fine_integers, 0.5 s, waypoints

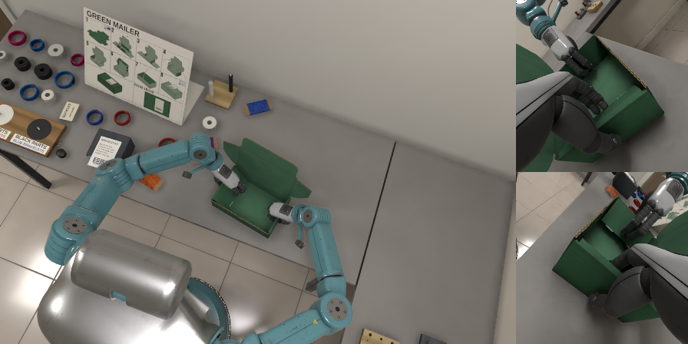R 519 -117 19, 0 0 -100, -4 100 0, 3, tips 15 37 123, 23 54 124, 4 55 121. L 501 83 45, 0 0 -100, -12 99 0, 45, tips 15 -17 124, 21 -76 125, 4 -79 125. Base. Camera 146 -209 1381, 32 17 -93, 58 -81 5
51873,-11743,1944,666,-31406,-32,306,1548,3665,12317,2277,5409,12379,371,5534,12101,50126,8273,4518,-1862,31349,-40,4516,1483,-1740,12428,2112,-7572,12534,381,-7941,12506,0,0,0

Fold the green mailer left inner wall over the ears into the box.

51805,-11797,1528,652,-31395,-45,0,2196,6681,10910,1957,3514,11380,505,4151,11210,50125,9032,2564,-1850,31358,-11,3066,1526,-2638,12278,2110,-6897,12464,385,-7379,12488,-9,-3,-2
